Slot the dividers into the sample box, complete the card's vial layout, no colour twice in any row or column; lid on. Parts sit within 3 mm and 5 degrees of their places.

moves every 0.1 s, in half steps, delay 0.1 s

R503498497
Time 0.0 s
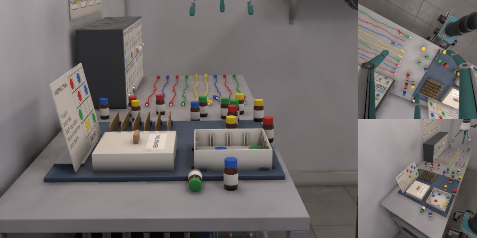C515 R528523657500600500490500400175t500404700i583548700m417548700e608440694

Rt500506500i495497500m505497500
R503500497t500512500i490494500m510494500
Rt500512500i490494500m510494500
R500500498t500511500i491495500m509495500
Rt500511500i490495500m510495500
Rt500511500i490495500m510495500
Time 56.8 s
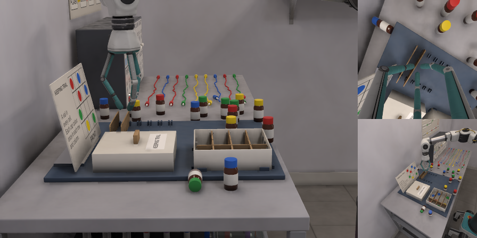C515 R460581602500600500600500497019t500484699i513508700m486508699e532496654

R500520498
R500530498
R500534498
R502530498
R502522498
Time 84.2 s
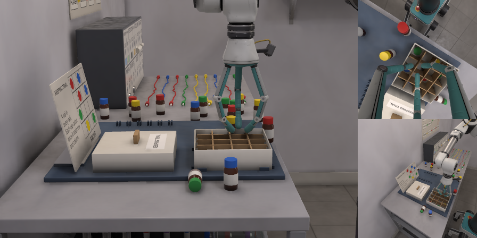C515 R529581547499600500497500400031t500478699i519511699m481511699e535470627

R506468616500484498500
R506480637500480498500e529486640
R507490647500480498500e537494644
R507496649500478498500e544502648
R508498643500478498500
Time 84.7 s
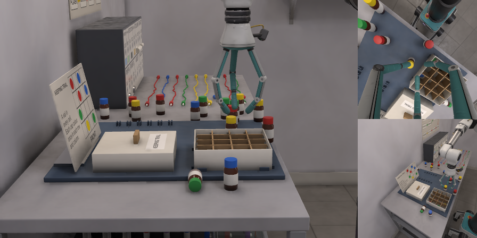C515 R529575569499600500508500400043t500472699i525514699m476514699e539466649

R506498635500480498500
R508498617502484498500
R506500598502486498500
R505502569
R504504546
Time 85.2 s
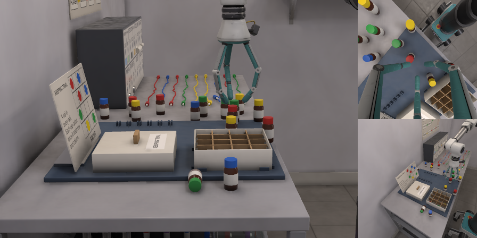C515 R530575595500600499520499402043t500472699i525514699m476514699e549468675

R502502525
hold
hold
hold
hold
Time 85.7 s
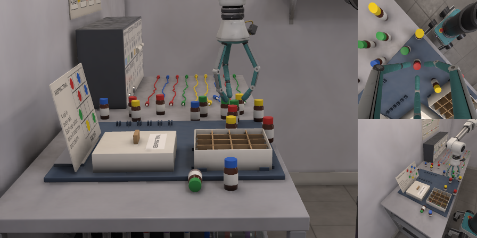C515 R531576601501600500522500403043t500472699i525514699m476514699e553469680

hold
hold
R500498498
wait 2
R500508498t500504500i496498500m504498500
R500518498500500502500
R501528496t500504500i496498500
R501530496t500504500i496498500m503498500
R501526496t500504500i496498500m503498500
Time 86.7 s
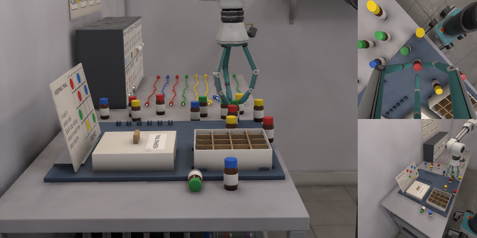C515 R530578601500600500522500403035t500476699i521512699m480512699e552470680

R500522498t500504500i496498500m503498500
Rt500504500i496498500m503498500
Rt500504500i496498500m503498500
Rt500504500i496498500m503498500
Rt500499500i501500500m504498500
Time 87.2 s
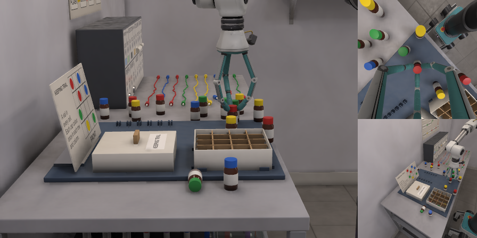C515 R530583601500600500522500403023t500482699i515509699m484509699e550472679

Rt500503499i496497499m504498499
Rt500507498i490494497m509495497
Rm507496497
Ri491495497
R501496496t500508498i489494496m509495497
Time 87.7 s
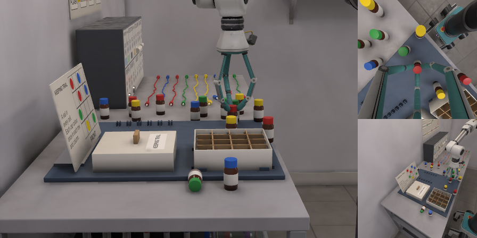C515 R530583601500600500522500403020t500484699i514508699m485508699e550472679

R501480496t500510497i486492495m513493496e508488502
R500458492i486492494m513493495
R497434479m513492495
R491418459
R483420430
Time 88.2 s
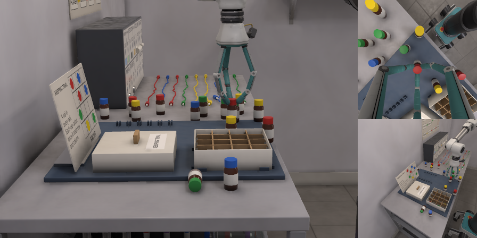C515 R530576600500600500522500403020t500484699i514508699m485508699e551470679

R474428406m514493495
R468446380
R463462364
R462476354e449494373
R461486349e452502368
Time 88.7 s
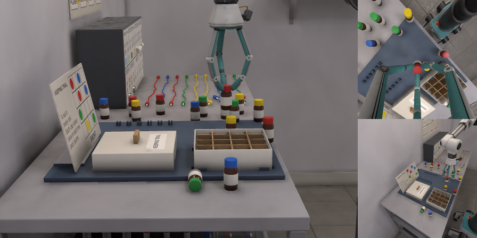C515 R524565580500600500522500403020t500484699i514508699m485508699e546464663

R459492347e458510363
R459498347e462520362
R459498347e468528361
R459498349e477530359
R462500354
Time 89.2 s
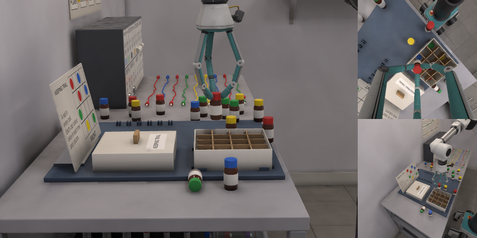C515 R515564550501600500522500403020t500484699i514508699m485508699e537465635

R464504362t500512496i485491494m516492494
R470512380i484490493m517491493
R477520404
R484526437t500512496
R492526463i483491494
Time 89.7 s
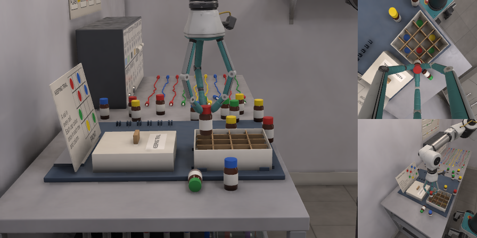C515 R508566526501600500522500403019t500484699i514508699m486508699e535473610

R497520485
R501510494
Rt500509497i486492495m513493495
hold
hold
